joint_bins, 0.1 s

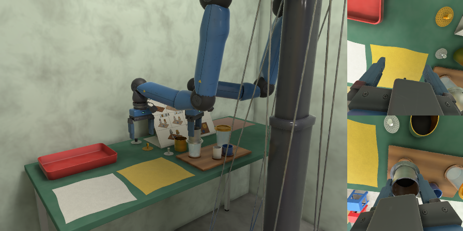R joints -56 6 93 0 -99 36, 301 109 138, 0 0 -100, 33 -94 0, 57. L joints 18 1 100 0 -101 -18, 424 328 144, 0 0 -100, -1 -100 0, 93. Torso joints 842. Base. Camera -635 949 552, 77 -59 -26, -61 -79 -1

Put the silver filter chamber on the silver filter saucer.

128 128 128 128 128 128 206 128 128 128 128 128 128 251 128 128 128 128
